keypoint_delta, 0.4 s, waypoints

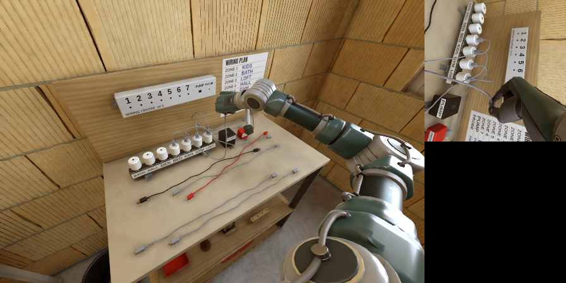R 59 347 591, 13 67 73, -98 0 18, 0, tips 15 38 124, 17 61 126, 7 45 63, -10 43 56, -22 41 51. Base. Head -33 41. Camera 599, 0 65 76, 100 0 0

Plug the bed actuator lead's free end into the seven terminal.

R478465512440500505449500494t502515495i501486495m500500500r500500500l500500500 B500500500 E501500
